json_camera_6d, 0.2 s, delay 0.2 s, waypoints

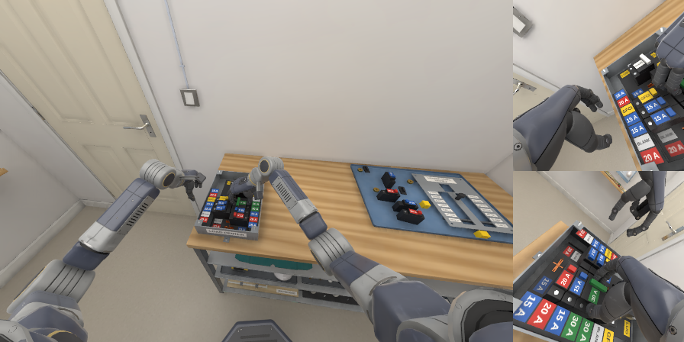R -66 131 728, 0 72 69, -99 -11 11, 43, tips 14 16 124, 24 74 126, 6 75 126, -10 43 56, -22 42 51. L -247 82 693, 0 73 69, -5 68 -73, 53, tips 15 -13 125, 24 -80 126, 6 -81 126, -10 -41 66, -21 -39 59. Base. Head -3 43. Camera 672, 0 -73 -68
{"right": {"position": [-0.066, 0.131, 0.728], "rotation": [-0.155, 0.684, -0.713, -0.988, -0.111, 0.109], "gripper": 0.043, "thumb": [0.014, 0.016, 0.124], "index": [0.024, 0.074, 0.126], "middle": [0.006, 0.075, 0.126], "ring": [-0.010, 0.043, 0.056], "little": [-0.022, 0.042, 0.051]}, "left": {"position": [-0.247, 0.082, 0.693], "rotation": [0.999, 0.031, -0.038, -0.049, 0.685, -0.727], "gripper": 0.053, "thumb": [0.015, -0.013, 0.125], "index": [0.024, -0.080, 0.126], "middle": [0.006, -0.081, 0.126], "ring": [-0.010, -0.041, 0.066], "little": [-0.021, -0.039, 0.059]}, "base": [0.000, 0.000, 0.000], "head": [-0.051, 0.749]}

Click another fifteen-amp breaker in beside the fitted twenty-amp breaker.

{"right": {"position": [-0.066, 0.131, 0.728], "rotation": [-0.155, 0.684, -0.713, -0.988, -0.111, 0.109], "gripper": 0.054, "thumb": [0.014, 0.012, 0.124], "index": [0.024, 0.081, 0.126], "middle": [0.006, 0.081, 0.126], "ring": [-0.010, 0.041, 0.061], "little": [-0.022, 0.040, 0.056]}, "left": {"position": [-0.247, 0.082, 0.693], "rotation": [0.999, 0.033, -0.037, -0.049, 0.685, -0.727], "gripper": 0.052, "thumb": [0.015, -0.012, 0.125], "index": [0.024, -0.080, 0.126], "middle": [0.006, -0.081, 0.126], "ring": [-0.010, -0.041, 0.065], "little": [-0.021, -0.040, 0.059]}, "base": [0.000, 0.000, 0.000], "head": [-0.051, 0.749]}
